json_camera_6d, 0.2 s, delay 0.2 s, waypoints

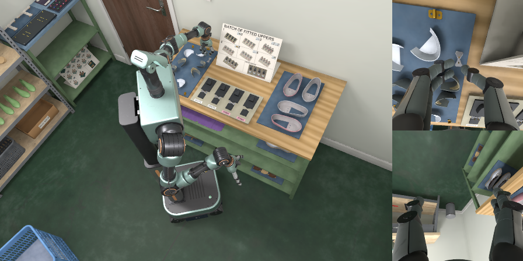R 235 213 1651, 49 38 79, 8 -92 39, 126, tips 0 -75 146, 12 74 147, -12 74 147. L 85 -555 2212, 14 49 86, 88 33 -33, 12, tips 0 15 146, 12 -14 147, -12 -14 147. Base. Camera 1726, -14 -49 -86
{"right": {"position": [0.235, 0.213, 1.651], "rotation": [-0.869, 0.124, 0.478, 0.084, -0.917, 0.391], "gripper": 0.126, "thumb": [0.000, -0.075, 0.146], "index": [0.012, 0.074, 0.147], "middle": [-0.012, 0.074, 0.147]}, "left": {"position": [0.085, -0.555, 2.212], "rotation": [0.445, -0.808, 0.386, 0.885, 0.331, -0.328], "gripper": 0.012, "thumb": [0.000, 0.015, 0.146], "index": [0.012, -0.014, 0.147], "middle": [-0.012, -0.014, 0.147]}, "base": [0.000, 0.000, 0.000]}

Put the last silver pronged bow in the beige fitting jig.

{"right": {"position": [0.235, 0.213, 1.651], "rotation": [-0.869, 0.124, 0.478, 0.084, -0.917, 0.390], "gripper": 0.126, "thumb": [0.000, -0.075, 0.146], "index": [0.012, 0.074, 0.147], "middle": [-0.012, 0.074, 0.147]}, "left": {"position": [0.087, -0.538, 2.234], "rotation": [0.459, -0.801, 0.385, 0.878, 0.341, -0.336], "gripper": 0.012, "thumb": [0.000, 0.015, 0.146], "index": [0.012, -0.014, 0.147], "middle": [-0.012, -0.015, 0.147]}, "base": [0.000, 0.000, 0.000]}
